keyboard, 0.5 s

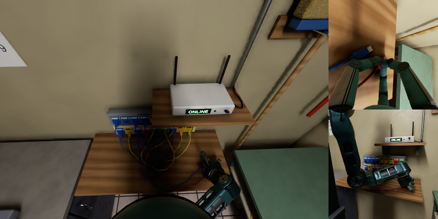R 281 760 305, 46 68 57, 89 -33 -31, 6, tips 0 -16 152, 1 1 149, -14 8 152. Base. Camera 1678, 0 73 68, 100 0 0

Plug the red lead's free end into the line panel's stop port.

> r22 x6 thumb 0 -3 1 index 6 4 4 middle -3 0 1
